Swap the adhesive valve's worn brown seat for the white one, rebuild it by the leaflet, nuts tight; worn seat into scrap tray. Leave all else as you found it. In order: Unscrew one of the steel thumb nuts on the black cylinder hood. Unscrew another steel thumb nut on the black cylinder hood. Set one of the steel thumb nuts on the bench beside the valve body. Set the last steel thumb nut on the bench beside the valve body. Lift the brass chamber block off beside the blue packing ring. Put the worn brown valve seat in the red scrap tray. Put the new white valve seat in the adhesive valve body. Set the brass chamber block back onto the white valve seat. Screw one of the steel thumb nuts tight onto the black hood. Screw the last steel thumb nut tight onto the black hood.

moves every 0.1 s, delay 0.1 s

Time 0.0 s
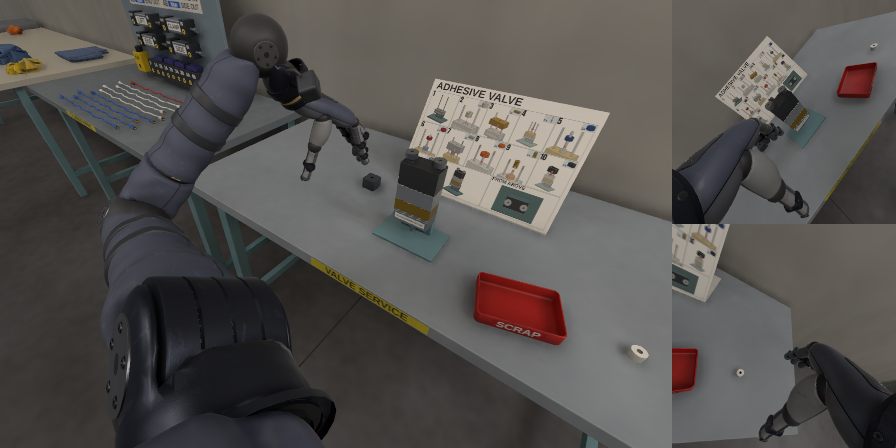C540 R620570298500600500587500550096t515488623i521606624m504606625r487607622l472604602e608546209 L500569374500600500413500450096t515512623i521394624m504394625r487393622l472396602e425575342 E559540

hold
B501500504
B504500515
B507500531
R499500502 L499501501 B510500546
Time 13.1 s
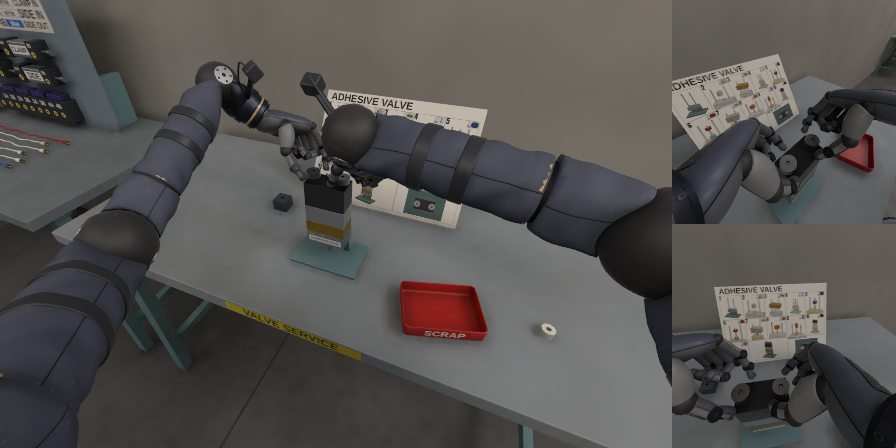C539 R504576381463582543576500565026t515518624i515575625m506544575r490540566l479539560e568543297 L489577389537582457424500435027t515482624i515424625m506457574r490459566l479461560e428570327 E516539

hold
R500500500
R500500500500501500500t500505500i500495500 L500500500500501500500t500496500i500504500
R500500499500505500500t500513500i500488500 L500499500500505500500t500488500i500511500
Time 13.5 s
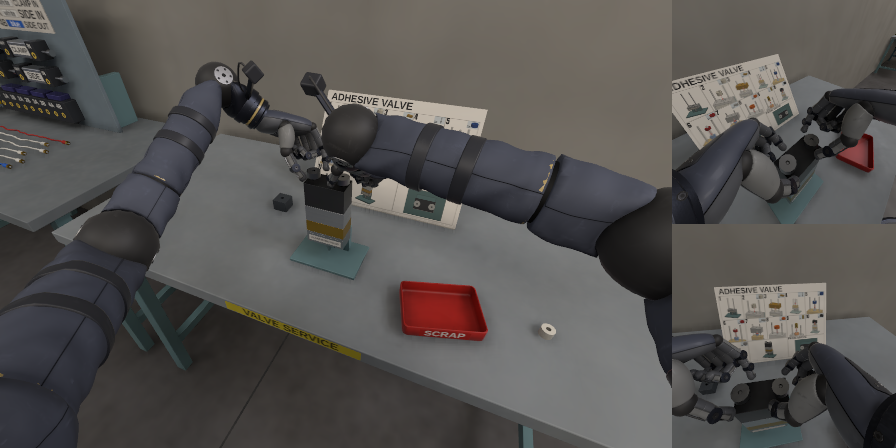C539 R504576381463582543576500565026t515518624i515575625m506544575r490540566l479539560e568543297 L489577389537582457424500435027t515482624i515424625m506457574r490459566l479461560e428571328 E516539

R499500499501509499500i500488500 L500499500500510500500i500511500
R499500499501509499500t500502500i500496500 L500499501500510500500t499490500i500511500
R500500500500506500500t501506498i501493497m500500499r500500499l500500499 L500500501500506500500t500500499i500501499r500500499
R501500501500496500500t502517494i503482493m500500497r500500497l500500497 L500500501500496500500t501490497i502511496m500500497r500500497l500500498
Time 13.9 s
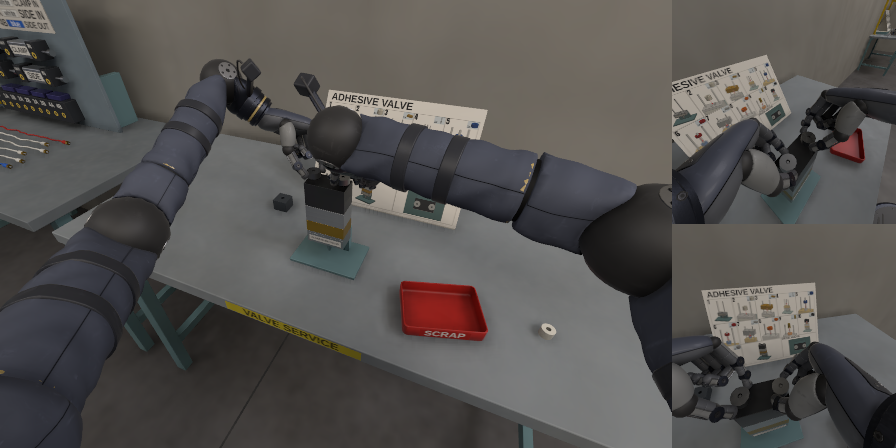C539 R504576381468582548583499556014t515526625i515567626m506544574r490540566l479539560e565543298 L489576389532582452417500444013t515474625i515434626m506457574r490459566l479461560e432567329 E516539

R501500501500486500500t503527490i504475489l501500497 L499500499500486500500t501479493i503520492e476516492
R502499500500481500500i504476491m500500497r500500497 L498500498500481500500t502474491i503522491m500500497r500500497l500500497
R502498500500480500500m500500497r500500497l501501498 L498499498500480500500t502472490i503524491m500500497r500500497
R503498501500480500500t501526491i504476491m500500497l501500498 L499499498500480500500i504524491m500500497l500500498
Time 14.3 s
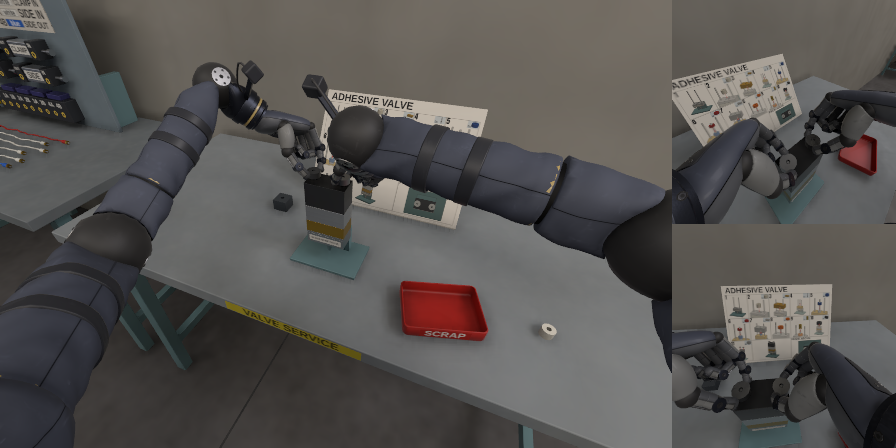C539 R504577381460582540570499571011t516528624i515564624m507544571r490540563l479539557e570543297 L489576388541582460430500429011t515473624i515436624m506457571r491460563l479460557e425571327 E516539

R503499501500480500500t501525491m500500497r500500497l500500498 L499499498500480500500m500500497r500500497l500500498
R503499501500480501500m500500497r500500497l500500498 L499500499500480499500t504474491m500500497l501499498
R503498501500481501500 L499500499500481499500m500500497r499500497l501499498
R502498501500488500500m500500497r500501497l500501498 L499500499500488500500
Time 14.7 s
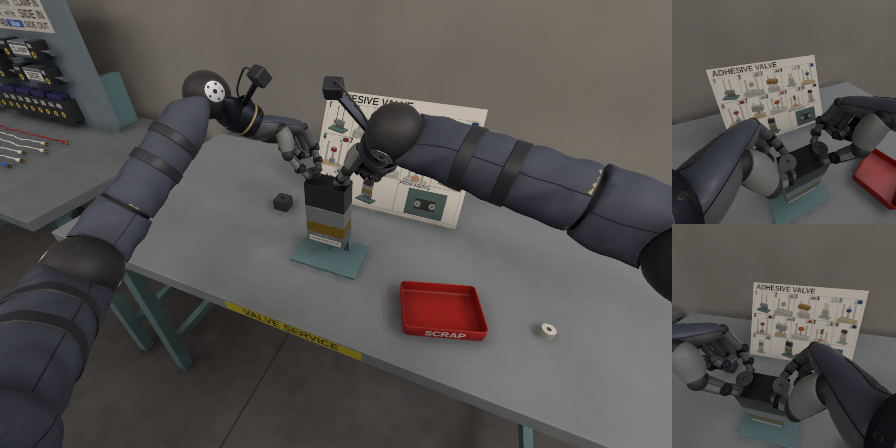C539 R504577382449582527547500588011t516528624i515564625m507544567r490540559l479540554e578546295 L489576388551582474454500411011t514472624i515436625m506456567r491460560l479460554e416577322 E516539

Lm500500497r500499497l500500498
Rm500500497l500501498
Lm500499498r500499498l500499498
R501499498t500520494i503481494r500501499 L499500499t503480494i504519494
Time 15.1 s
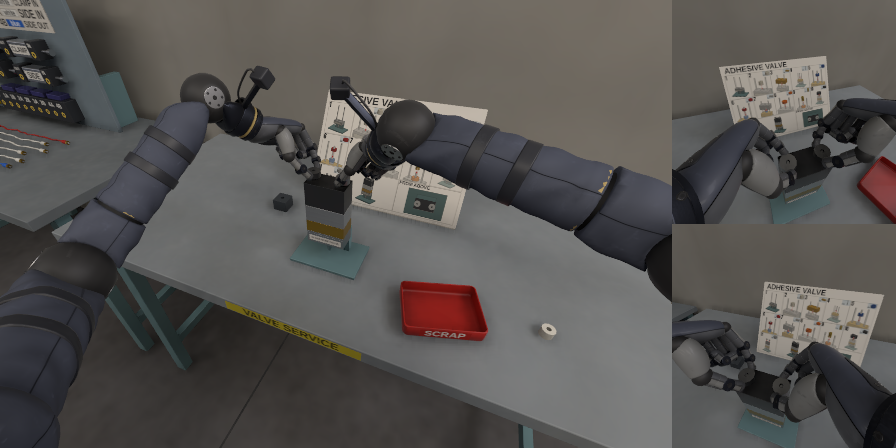C539 R504577382448582523540500592011t516528624i515564625m507544564r490541557l478541552e580547294 L489576388553582477460500408011t515472624i515436625m506456564r491459557l479460552e413578321 E516539

R494499492t500507498i501494498m500500501r500501500 L492500492t501493498i501506498m500500501r500500501l500500501
R486498485t500499500i500501500r500500501l500500501 L485499485t500501500i500499500
R481498482500499500500t500496500i500500499r500499501 L482499483t499505500i499501499
R480499487t500493501i501497499 L483499488t499509501i500505499
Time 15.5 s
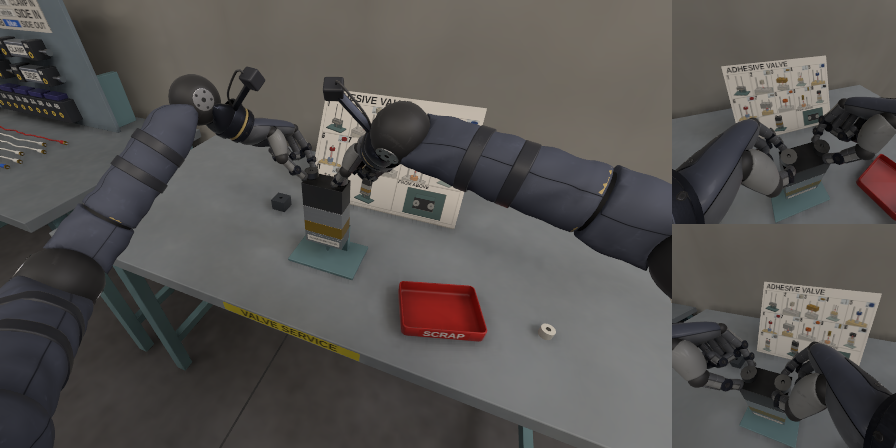C539 R501576378448582524541499591014t516530623i514574626m507544564r490541557l478541552e579546293 L484576385553582478461501408015t515470623i514424626m506456565r491459558l479459553e409579318 E516539

R491500511t500493500i501492499 L496500512t500507501i501508499
R507500532t500495500i501491499m500499504r500500503l501498503 L511499533t500505501m500501504r500501503l501501502
R519500527m500500506l500499503 L520500526i501500500m500500506r500502503l501502503
R520501507t499498501i500501501m500499507r500500503l500500503 L521501507i500498500m500500506r500501506l501502503
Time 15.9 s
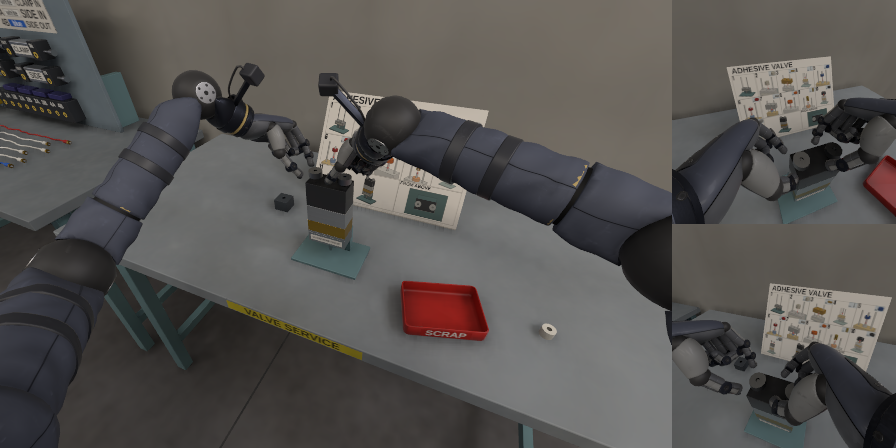C539 R501576386448582523540500592019t516522624i515570625m507543567r491540559l478540554e575546296 L485576393553582477460500408020t515478624i515430625m506457567r491460559l479460554e414577321 E516539

R518499496i500502501m499500505r499501504l500500503 L518499496m500500502l500501503
R520498497t495503500l500500503 L520500495t504497500m500500502
R523499503t494505500m500500502r500501503 L524501501t507496500m500500502r499500502l500500502
R523500505t494508499r500500502 L524502502t510492500
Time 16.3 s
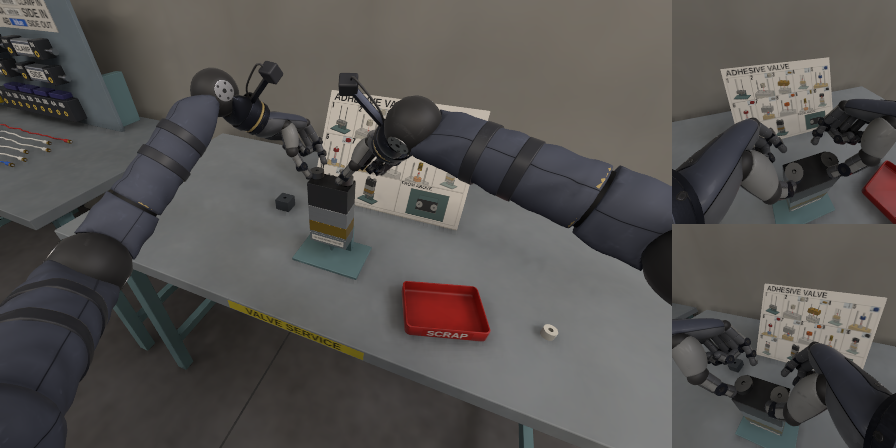C538 R508576386448582523540500592029t518513625i515572626m506543573r490541563l478540558e581547295 L492576393553582477460500409030t508488624i515428625m507457571r491460564l479461557e420576324 E516539

R511501486t494514499l501500501 L510502484t511484500m500500502r500499501l500500501
R494502467t498517498m500501501r500499501 L492502466t507481499r500499501l500500501e469510484
R480500473t501505499r500499501 L480500473t500494500
R478497492t502499500l500499501 L478498492t497501500
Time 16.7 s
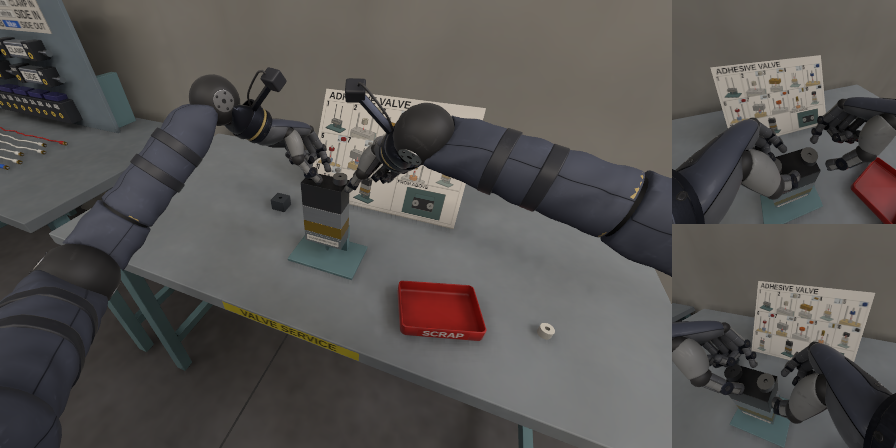C539 R507577377447582523540500592018t512525624i515572626m507543574r490541565l479540559e585546292 L491576384552582477460500408018t519475624i515428625m507457573r490460566l479462559e413579320 E516539

R480500503t502496501 L481500503t496504500
R479502503 L480502505
R477501496t501498500i502494499 L477501498t499502500i499506499
R479499494i502492499 L479499496i499509499m500500501
